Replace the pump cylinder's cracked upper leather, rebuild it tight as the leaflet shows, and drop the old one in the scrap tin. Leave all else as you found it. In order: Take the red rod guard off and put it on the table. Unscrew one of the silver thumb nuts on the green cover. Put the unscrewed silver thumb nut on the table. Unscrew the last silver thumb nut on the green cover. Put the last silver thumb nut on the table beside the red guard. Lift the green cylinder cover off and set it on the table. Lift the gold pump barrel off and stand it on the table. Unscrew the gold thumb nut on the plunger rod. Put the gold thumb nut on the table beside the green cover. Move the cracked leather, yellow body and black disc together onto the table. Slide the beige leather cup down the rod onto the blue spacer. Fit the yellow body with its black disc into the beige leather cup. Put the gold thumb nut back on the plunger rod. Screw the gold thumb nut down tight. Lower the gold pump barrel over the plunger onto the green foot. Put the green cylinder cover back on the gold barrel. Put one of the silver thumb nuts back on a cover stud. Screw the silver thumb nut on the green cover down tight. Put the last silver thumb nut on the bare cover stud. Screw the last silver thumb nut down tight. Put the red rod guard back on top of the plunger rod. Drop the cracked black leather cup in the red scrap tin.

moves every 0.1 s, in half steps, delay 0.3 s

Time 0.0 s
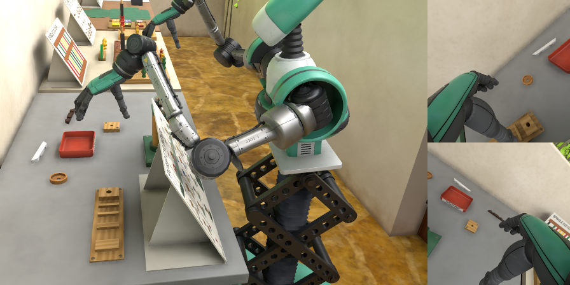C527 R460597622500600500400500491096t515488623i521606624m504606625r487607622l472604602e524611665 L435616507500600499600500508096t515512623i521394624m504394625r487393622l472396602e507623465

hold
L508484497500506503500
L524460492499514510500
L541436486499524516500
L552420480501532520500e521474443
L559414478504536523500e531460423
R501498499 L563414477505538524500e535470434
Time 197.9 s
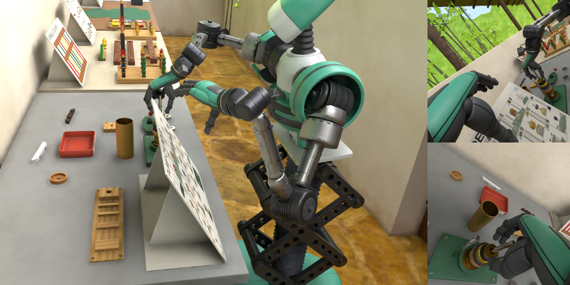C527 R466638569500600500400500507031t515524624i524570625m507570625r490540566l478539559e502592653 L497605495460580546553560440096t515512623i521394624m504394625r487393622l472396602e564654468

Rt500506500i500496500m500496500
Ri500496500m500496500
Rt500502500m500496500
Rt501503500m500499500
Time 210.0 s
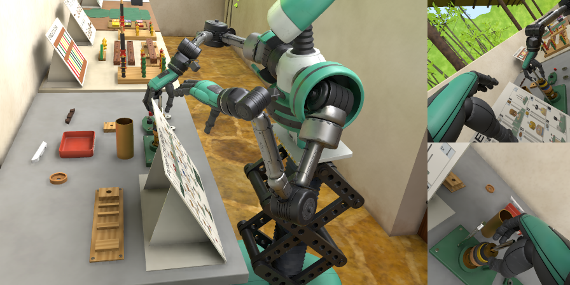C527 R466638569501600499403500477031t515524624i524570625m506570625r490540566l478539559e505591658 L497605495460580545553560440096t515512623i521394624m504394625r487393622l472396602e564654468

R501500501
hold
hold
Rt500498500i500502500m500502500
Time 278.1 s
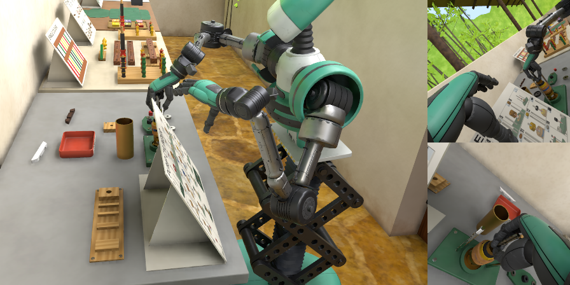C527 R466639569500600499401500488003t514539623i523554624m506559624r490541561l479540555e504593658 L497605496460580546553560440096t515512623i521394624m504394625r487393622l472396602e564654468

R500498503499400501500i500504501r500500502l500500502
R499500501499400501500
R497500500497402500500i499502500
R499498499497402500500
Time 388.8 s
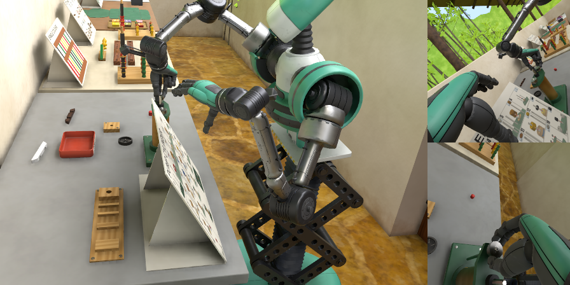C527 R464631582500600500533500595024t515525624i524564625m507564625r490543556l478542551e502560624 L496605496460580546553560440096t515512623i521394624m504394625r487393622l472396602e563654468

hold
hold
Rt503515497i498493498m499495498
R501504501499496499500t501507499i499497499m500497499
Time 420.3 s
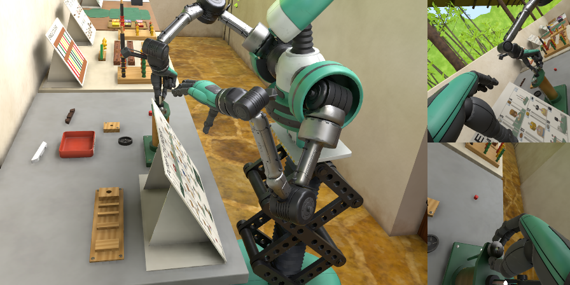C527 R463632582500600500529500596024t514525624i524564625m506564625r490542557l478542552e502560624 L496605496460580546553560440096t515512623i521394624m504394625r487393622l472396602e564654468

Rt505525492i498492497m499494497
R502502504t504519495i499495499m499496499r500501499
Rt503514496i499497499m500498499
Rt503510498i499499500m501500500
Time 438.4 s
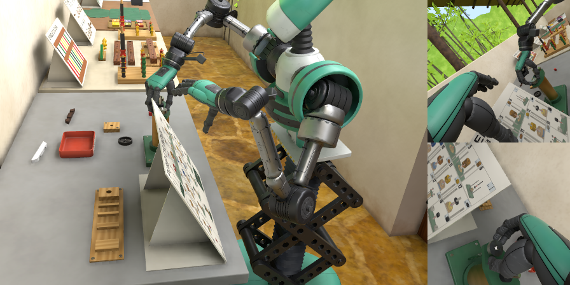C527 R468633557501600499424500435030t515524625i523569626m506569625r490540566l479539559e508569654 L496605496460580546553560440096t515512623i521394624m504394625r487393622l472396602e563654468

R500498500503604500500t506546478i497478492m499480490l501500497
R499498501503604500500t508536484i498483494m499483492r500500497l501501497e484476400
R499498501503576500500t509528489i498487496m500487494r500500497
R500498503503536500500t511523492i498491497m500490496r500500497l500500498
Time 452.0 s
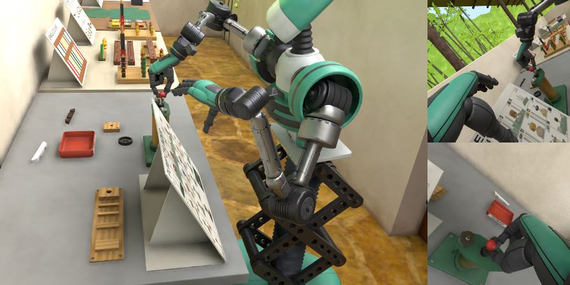C527 R466625570501600500402501480000t515539622i517553624m507545562r490543556l478542551e509575659 L496605496460580546553560440096t515512623i521394624m504394625r487393622l472396602e563655468

R504494496i502489496
R504494496t502501500i501495498m500500501l500500501
R503492497t502497502i500498500m500500503r500500502l501499502
R503492497t502498501m500499504r500499503l501498503
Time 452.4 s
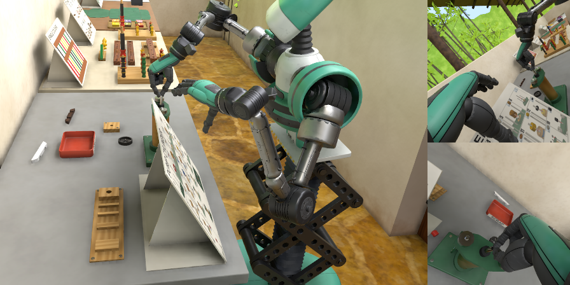C527 R466624570502600500402501480000t514543621i517552624m507545562r490543556l478542551e510574660 L496605496461580546553560440096t515512623i521394624m504394625r487393622l472396602e563655468

R501492499t501496503i499505502m499499511r500498510l501497508
R500492500t500500502i499505501
R500494500
Rt501505500
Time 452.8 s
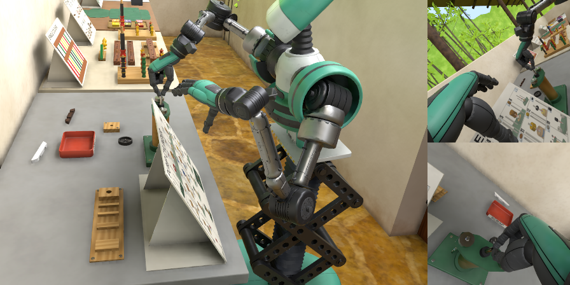C527 R466623570502600500402501480000t515539623i517553625m507544568r490541560l479540555e510574659 L496605496460580546553560440096t515512623i521394624m504394625r487393622l472396602e563655468

Rt501504499i501496499
Rt501509497i502489497m500500497r500500498l500501498
Rt500502500i500496500m501500500r500499500l500501500
Ri500498501m500500501l500500501
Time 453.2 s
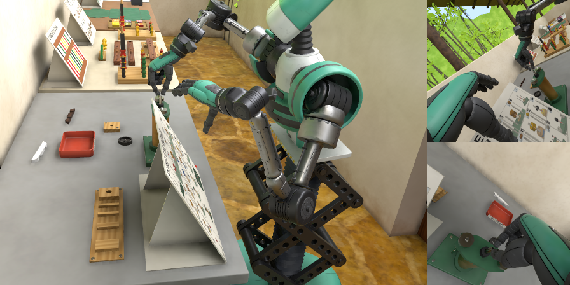C527 R466622570502600500402502480000t515542624i516556625m506544574r490541566l479539559e510574659 L496605496460580546553560440096t515512623i521394624m504394625r487393622l472396602e563655468

R503496500t500494500i499503500r500500501
R512480493499504501500t500489500i499509500
R529464481496510502500t500484500i499514499e501472482
R555476461494518500500t500486500i499514500
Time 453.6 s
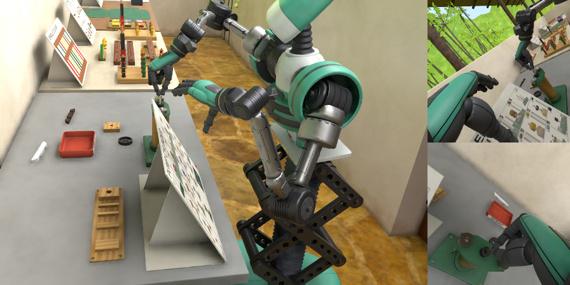C527 R466622570502600500402501480000t515541625i516554626m506544574r490540566l479539560e510574659 L496605496460580546553560440096t515512623i521394624m504394625r487393622l472396602e563655468

R575498447492526500500
R583512441489530500500
R583518441489530500500
R575538444490526499500e476476420
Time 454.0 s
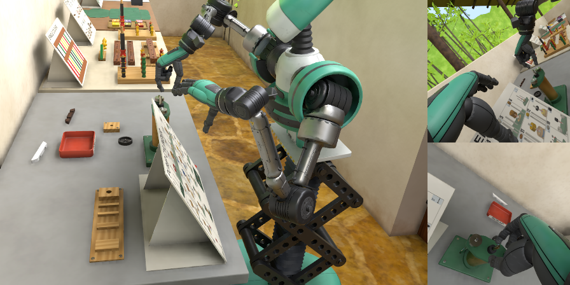C527 R477618562500600495400500493017t515525624i515569625m506544575r490540566l479539560e508568653 L496605496460580546553560440096t515512623i521394624m504394625r487393622l472396602e563654468

R561560450493522499500e475488419
R538582462496514499500e472510427
R519596474496508499500e473528441
R507602484e474538454
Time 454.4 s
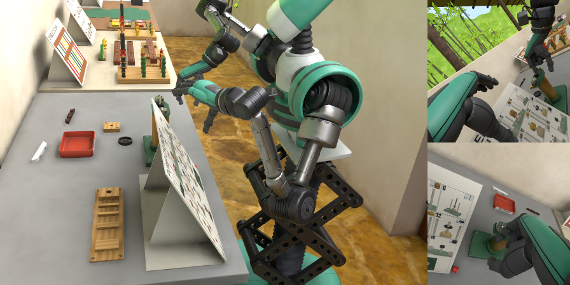C527 R493626550498599487401500513019t515523624i515570626m506544575r490540566l479539560e503563636 L496605496460580546553560440096t515512623i521394624m504394625r487393622l472396602e563654468

R502602489e477542457
R500590489500500500500
R500576492
R500556494
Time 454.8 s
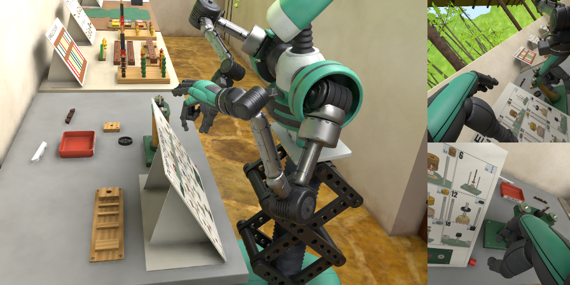C527 R495648545498599486401500516019t515523624i515570626m506544575r490540566l479539560e497570624 L496605496460580546553560440096t515512623i521394624m504394625r487393622l472396602e563654468

R500540497
R499522499
hold
hold
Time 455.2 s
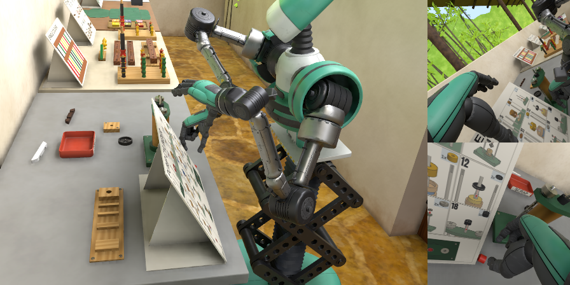C527 R495661544498599486401500516019t515523624i515570626m506544575r490540566l479539560e494578619 L496605496460580546553560440096t515512623i521394624m504394625r487393622l472396602e563654468

hold
hold
hold
R500498500
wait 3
R506516500500496500500
R510534501500494500500e497512489
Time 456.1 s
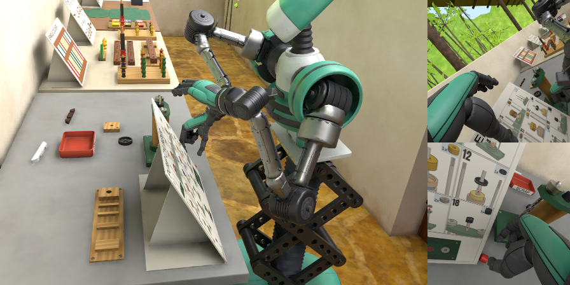C527 R495662543498599486401500516019t515523624i515570626m506544575r490540566l479539560e494578619 L496605496460580546553560440096t515512623i521394624m504394625r487393622l472396602e563654468

R510540498500494500500e497516483
R508538497500494500500e497518483
R504534498
R501530499
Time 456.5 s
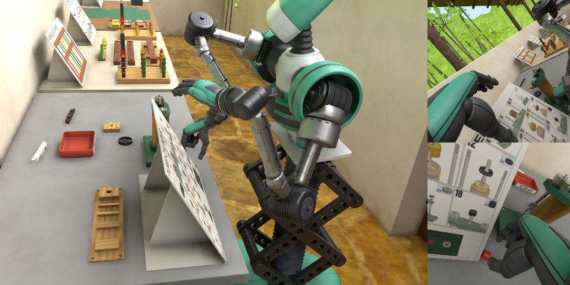C527 R497668543499599486401500513019t515523624i515570626m506544575r490540566l479539560e493580617 L496605496460580546553560440096t515512623i521394624m504394625r487393622l472396602e563654468

R500522497
R500518500
R501510501
hold
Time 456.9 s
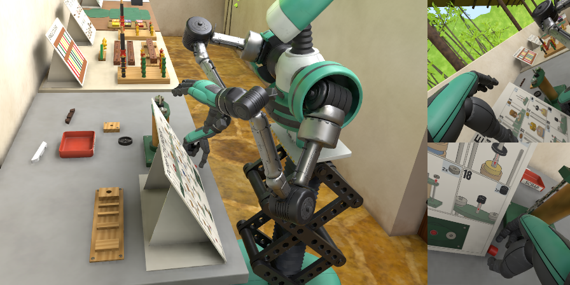C527 R497674543499599486401500511019t515523624i515570626m506544575r490540566l479539560e493584614 L496605496460580546553560440096t515512623i521394624m504394625r487393622l472396602e563655468

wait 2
Rt500505500i500495500
hold
Rt500505500i500494500
Rt500504500i500494500
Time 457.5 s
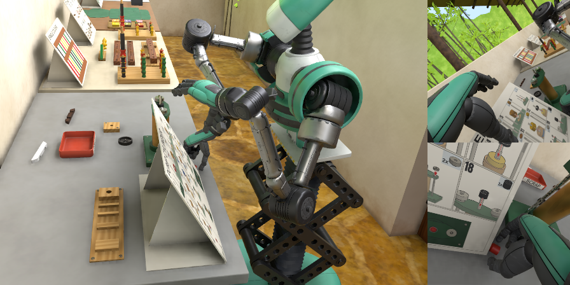C527 R497676543499599486401500511019t515523624i515570626m506544575r490540566l479539560e493585614 L496605496460580546553560440096t515512623i521394624m504394625r487393622l472396602e563655468

Rt500504500i500494500
Rt500504500i501494500
Rt500504500i501494500
Rt500501500i500497499
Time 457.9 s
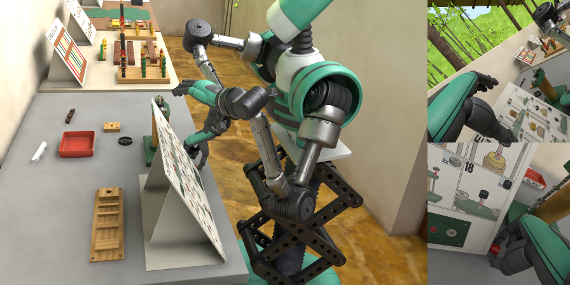C527 R497676543499599486401500511009t515530624i515563626m506544575r490540566l479539560e492585614 L496605496460580546553560440096t515512623i521394624m504394625r487393622l472396602e563655468

Rt501506498i501493497m500500498r500500498l500500498
Rt501510497i502490496m500500497r500500497l501500497
Ri501491497
Rt501511497i501491497m500500497r500500497l501501497
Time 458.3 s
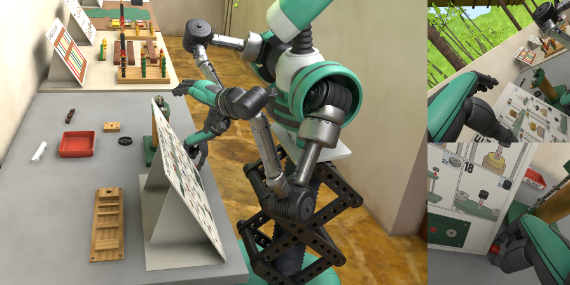C527 R497676543499599486401500511006t515531625i516559626m506544575r490540566l479539560e493585614 L496605496460580546553560440096t515512623i521394624m504394625r487393622l472396602e563655468

R499498499m500500497r500500497
Rm500500497r500500497l500500498
Rm500500497r500500497l500500498
hold
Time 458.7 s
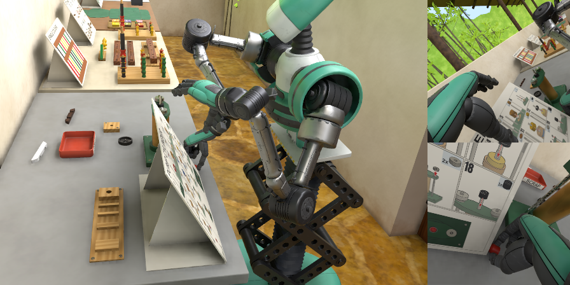C527 R497676543499599486401500511005t515532624i516559625m506544571r490540562l479540556e492585614 L496605496460580546553560440096t515512623i521394624m504394625r487393622l472396602e563655468

Rm500500497r500501497l500501498
R500490503
R500474506m500500497l500501498
R499450507m500500497r499501498e505470524
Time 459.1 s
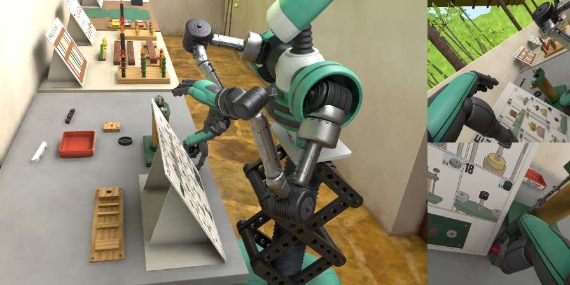C527 R497676543499599486401500511005t515532624i516559625m506544567r491540559l479540553e493585614 L496605496460580546553560440096t515512623i521394624m504394625r487393622l472396602e563655468

R497426509e510454534
R495408511e515444542 Le501500501
R493398513500498500500m500501499r500502499l500501499e520444552
R488396516500496500500e525450559
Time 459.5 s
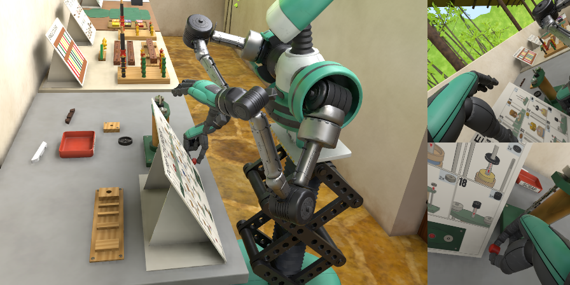C527 R497665544499599486401500511005t515532624i516559625m506544564r490542556l478541552e494579619 L496605496461580546553560440096t515512623i521394624m504394625r487393622l472396602e563655468

R481398520500494500500e529456563
R474402525500492500500e532464571
R468402528500490500500e533476570
R464406529501490499500e532486568
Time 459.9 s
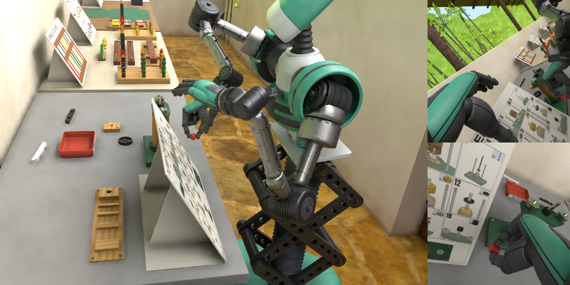C527 R494643548499599486400500509005t515532624i516559625m506545563r490543556l478542551e499568631 L496605496460580546553560440096t515512623i521394624m504394625r487393622l472396602e563655468

R461406532500488500500e535490565
R459414541500486500500e538496568
R455424554500484500500
R451442569500480500500
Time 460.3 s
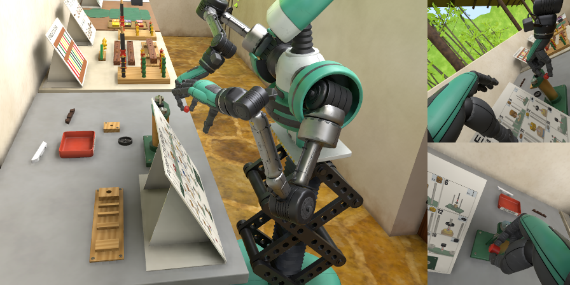C527 R486622554500599486400500501005t515532624i516559625m506545563r490543556l478542551e506564646 L496605496460580546553560440096t515512623i521394624m504394625r487393622l472396602e563655468

R450464582500476500500
R451486591500474500500
R452502595500474500500
R455512595501474501500e554556565
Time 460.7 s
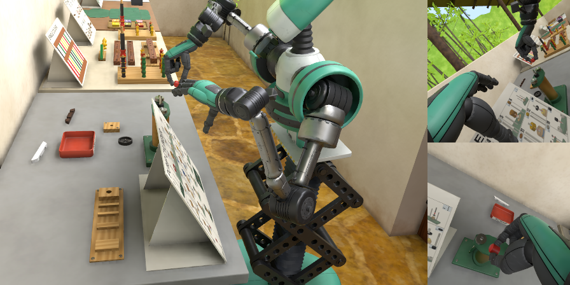C527 R476609568502599486401500486005t515532624i516559625m506545563r490543556l478542551e515570664 L496605496460580546553561440096t515512623i521394624m504394625r487393622l472396602e563654468

R456516593501476501500e554548553
R458526592500476500500e550548544
R460538589500476500500e546544535
R466554580500480503500
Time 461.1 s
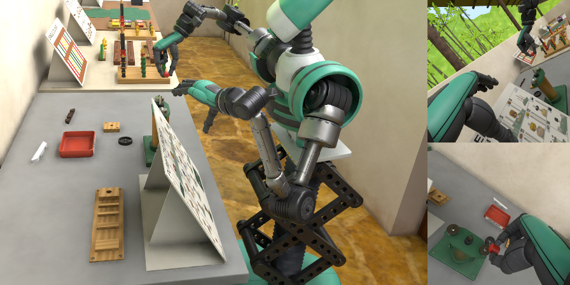C527 R466611589505599487405500468005t515532624i516559625m506545563r490543556l478542551e527582678 L496605496460580546553560440096t515512623i521394624m504394625r487393622l472396602e563655468

R471568572500484503500
R477578563500486500500
R482588554500488500500
R485592549501490501500
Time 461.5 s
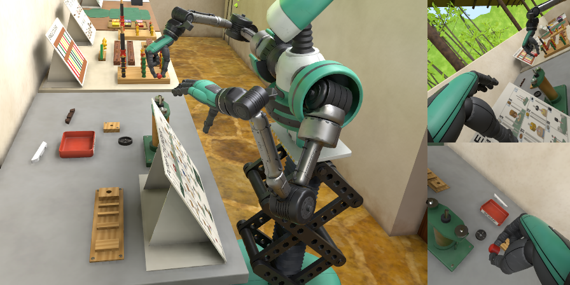C527 R458623607506599487411500454005t515532624i516559625m506545563r490543555l478542551e536591684 L496605496460580546553560440096t515512623i521394624m504394625r487393622l472396602e563654468

R487592546501492501500
R487594543500492500500
R490596537500494500500
R492592526499496501500
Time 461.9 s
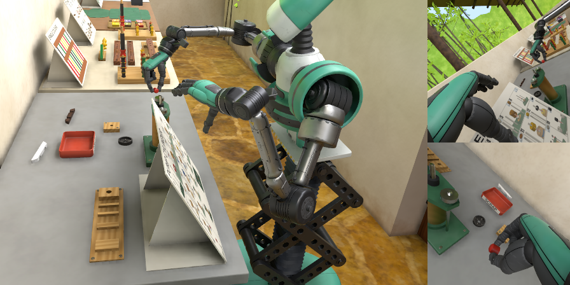C527 R455642618508599488416500447005t515532624i516559625m506545563r490543556l478542551e540596686 L496605496460580546553560440096t515512623i521394624m504394625r487393622l472396602e563654468

R496584516
R499568507
R500550500
R500530497501500501500
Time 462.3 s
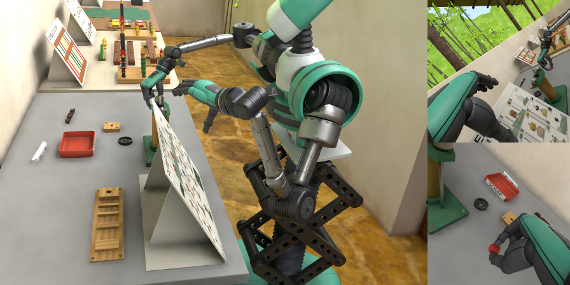C527 R453663624508599488418500443005t515532624i516559625m506545563r490543556l478542551e540598686 L496605496460580546553560440096t515512623i521394624m504394625r487393622l472396602e563654468

R500514500
hold
hold
hold
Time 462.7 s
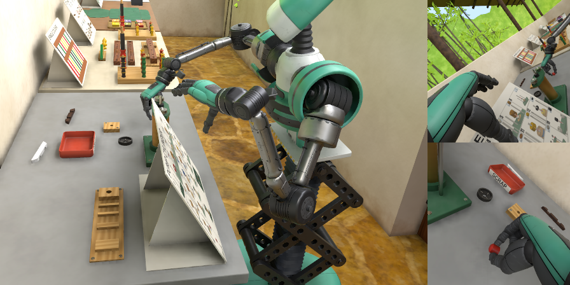C527 R453670624508599488418500443005t515532624i516559625m506545563r490543556l478542551e538599686 L496605496460580546553560440096t515512623i521394624m504394625r487393622l472396602e563654468

R500512500
R500524500
R500524500
R500516500
R500512500
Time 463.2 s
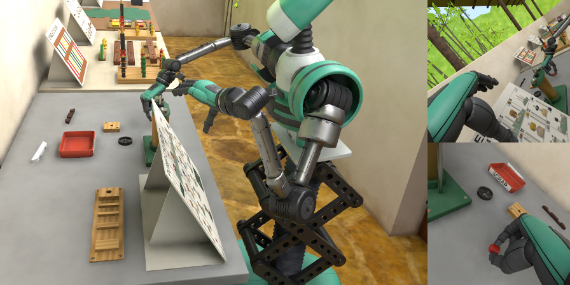C527 R453673624508599488418500443005t515532624i516559625m506545563r490543556l478542551e538599685 L496605496460580546553560440096t515512623i521394624m504394625r487393622l472396602e563654468

R501510499
R500506500
hold
hold
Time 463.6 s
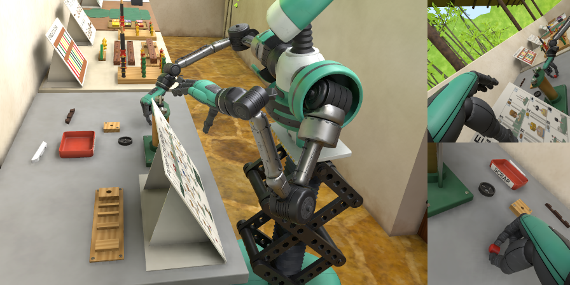C527 R453676624508599488418500443005t515532624i516559625m506545563r490543556l478542551e537599685 L496605496460580546553560440096t515512623i521394624m504394625r487393622l472396602e563654468

Rt502508498i501494498
Rt500503499i500498499
Rt500499500i500501500
Rt500498500i500501500
Rt500498500i500502500
R501502501t500497500i500502500
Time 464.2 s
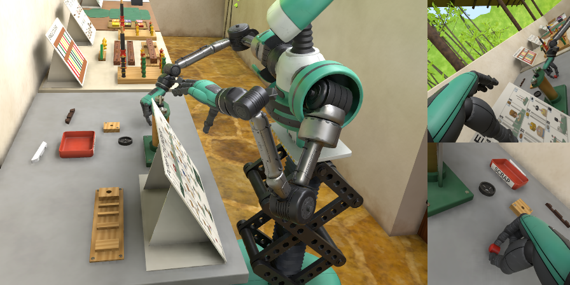C527 R453676624508599488418500443006t516532624i516560625m506545563r490543556l478542551e537599685 L496605496460580546553560440096t515512623i521394624m504394625r487393622l472396602e563654468

Rt500494500i499506500m500500502r500499501l500499501
Rt499493500i499506500m500501504r500499502
Rt499493501i499506500m500499505r500498506l501498505
Rt499495501i499505500m500498507r500499504l501499504
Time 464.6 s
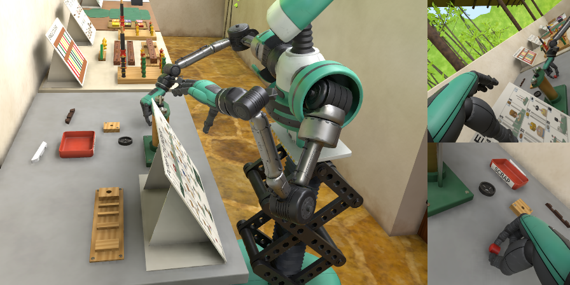C527 R453676624508599488418500443008t516530624i516562625m506545563r490543556l478542551e537599685 L496605496460580546553560440096t515512623i521394624m504394625r487393622l472396602e563654468

Rt500496501r500498506l501499506
R500500500t500496501i500499500m500499504r500499505l500499504
R503498500501500501500m500500502
R507496498513500507500m500500502l500500502
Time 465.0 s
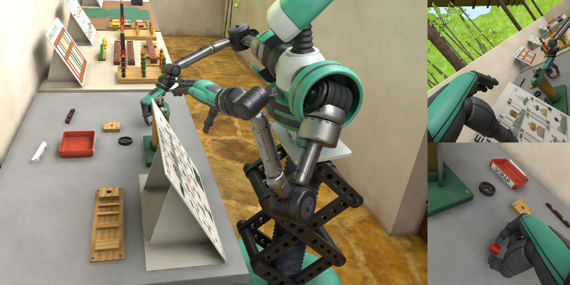C527 R453676624508599488418500443016t515525624i515569625m506544570r490541561l479540555e537599685 L496605496460580546553560440096t515512623i521394624m504394625r487393622l472396602e563654468

R508496497523500513500m500500502r500500501
R507496493526500519500t500502500
R504498493529500522500t500504499
R504500496530500520500
